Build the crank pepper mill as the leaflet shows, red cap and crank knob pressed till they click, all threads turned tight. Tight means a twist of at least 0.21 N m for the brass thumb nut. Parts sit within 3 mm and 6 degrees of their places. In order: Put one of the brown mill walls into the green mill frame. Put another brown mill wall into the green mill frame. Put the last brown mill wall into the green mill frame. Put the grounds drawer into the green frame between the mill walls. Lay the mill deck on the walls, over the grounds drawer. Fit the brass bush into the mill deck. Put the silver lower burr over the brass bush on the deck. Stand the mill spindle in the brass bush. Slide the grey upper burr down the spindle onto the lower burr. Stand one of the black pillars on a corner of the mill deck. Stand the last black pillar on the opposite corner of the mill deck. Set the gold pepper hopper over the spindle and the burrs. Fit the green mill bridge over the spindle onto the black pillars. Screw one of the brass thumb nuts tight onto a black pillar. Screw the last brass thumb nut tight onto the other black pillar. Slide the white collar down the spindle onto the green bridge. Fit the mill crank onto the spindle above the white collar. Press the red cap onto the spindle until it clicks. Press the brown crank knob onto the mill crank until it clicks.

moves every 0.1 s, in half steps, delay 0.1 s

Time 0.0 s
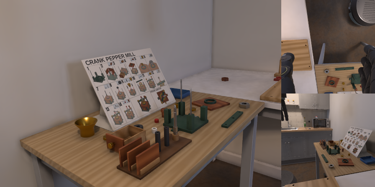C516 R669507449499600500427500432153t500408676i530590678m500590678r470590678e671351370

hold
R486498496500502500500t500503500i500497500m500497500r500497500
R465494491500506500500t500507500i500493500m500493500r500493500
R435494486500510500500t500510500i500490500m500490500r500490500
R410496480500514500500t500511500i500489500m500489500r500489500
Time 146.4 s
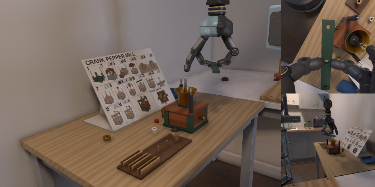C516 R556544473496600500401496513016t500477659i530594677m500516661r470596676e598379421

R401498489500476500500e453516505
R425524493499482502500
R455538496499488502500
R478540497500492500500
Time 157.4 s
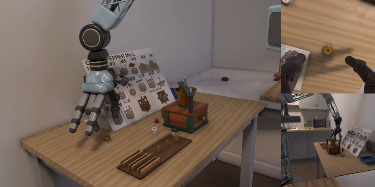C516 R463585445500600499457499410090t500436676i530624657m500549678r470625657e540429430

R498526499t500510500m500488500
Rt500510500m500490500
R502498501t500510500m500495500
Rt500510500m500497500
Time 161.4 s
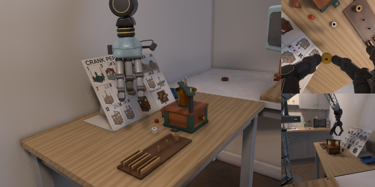C516 R488558460499600500514500401022t500473676i530594676m500517678r470595677e568410438

R610470569498454499500
R613478568500456500500
R611484567500460500500
R605490563500464500500
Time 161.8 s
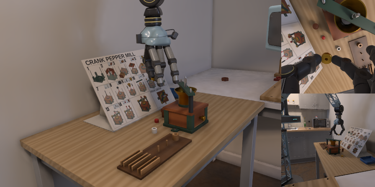C516 R512552474499600500545501411022t500473676i530594676m500517678r470595677e591406444

R595494559501468498500
R582498550501474498500
R565502539498482499500
R545510526498488499500
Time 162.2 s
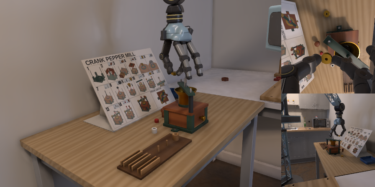C516 R531551486499600500564501423022t500473676i530594676m500517678r470595677e609406447

R525516517500492500500
R510512507
hold
hold
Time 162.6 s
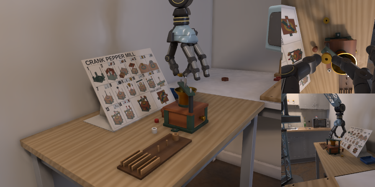C516 R536553489499600500567500426022t500473676i530594676m500517678r470595677e614408449

R500498500
R500500500501502498500
R500504500503508499500
R500508500504512501500
R503510499503510499500
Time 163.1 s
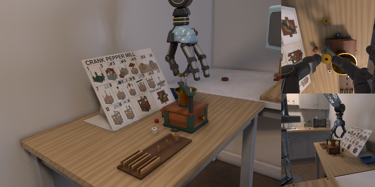C516 R536554489499600501565501424022t500473676i530594676m500517678r470595677e613408448

R503510499
R500510500
R500510500
R500510500
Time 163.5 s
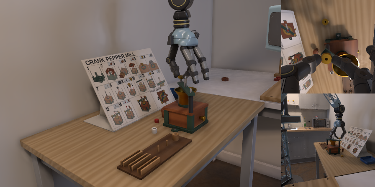C516 R536556489500600502562502422022t500473676i530594676m500517678r470595677e612408448

R500510500
R500510500
R501508498
hold
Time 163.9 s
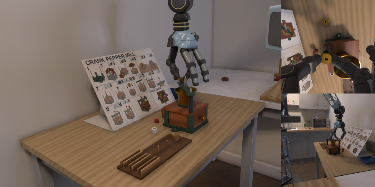C516 R536558489500600502562502422022t500473676i530594676m500518678r470595677e611409449

R500500500
hold
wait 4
R499500502497518501500
R497500505494542501500t500509497
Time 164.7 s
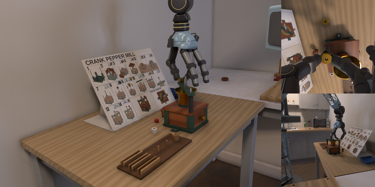C516 R536558489500600502562502422022t500473676i530594676m500518677r470595677e611409449

R497500505497568501500m500487495
R498500503500588500500
R499498502500598500500
R501498503500600500500m500485495
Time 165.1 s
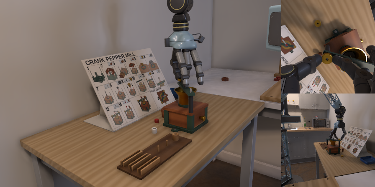C516 R535558489499600500513500401022t500474675i530594676m500519678r470595677e604406446

R501500503500600500500
R502498501500602500500
R502500501500602500500
R502500501500604500500
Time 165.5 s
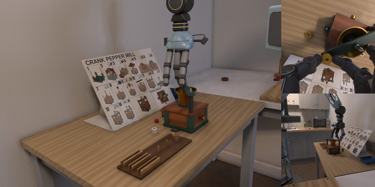C516 R535558489499600500443499418022t500474675i530594676m500519678r470595677e595401442

R502500501498606499500
R503500499498608499500
R503500499501608498500
R503498499501608498500
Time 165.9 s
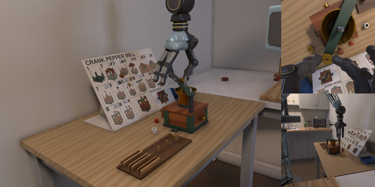C516 R535559490499600499404499472022t500474675i530594676m500519678r470595677e587399438

R503500499498610499500
R504500498498612499500
R504500498498614499500
R502500497500614500500
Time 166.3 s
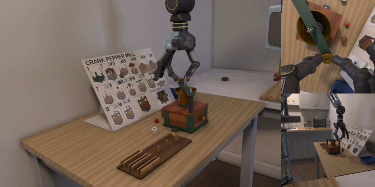C516 R535559490499600500414499550022t500474675i530594676m500519678r470595677e577397432

R502500497500612500500
R502498497498612499500
R502500497498612499500
R501500496498612499500
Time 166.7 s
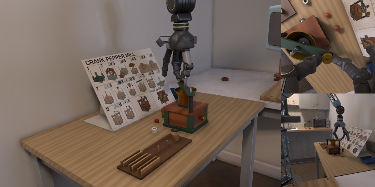C516 R535558491499600500489500599022t500474675i530594676m500519678r470595677e564397425

R501498496500610500500e440508464
R501500496501608498500
R499500494499608497500
R498500496498608499500
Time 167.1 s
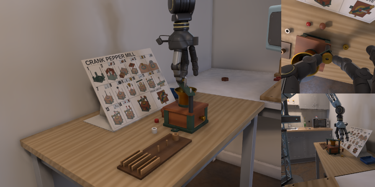C516 R536558490499600500556500583022t500474675i530594676m500519678r470595677e555399420

R499500497500606500500
R498500496500604500500
R497500498500602500500
R498500499500600500500
